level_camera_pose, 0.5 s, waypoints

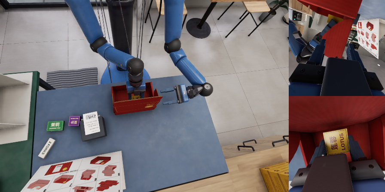R 35 729 223, 7 91 -42, -99 0 -16, 56. L 184 678 224, -96 24 -16, 18 11 -98, 56. Base. Camera 843, 11 94 32, 99 -11 0
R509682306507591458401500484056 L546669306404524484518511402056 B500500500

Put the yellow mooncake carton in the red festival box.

R509695306507591458401500483048 L546670306
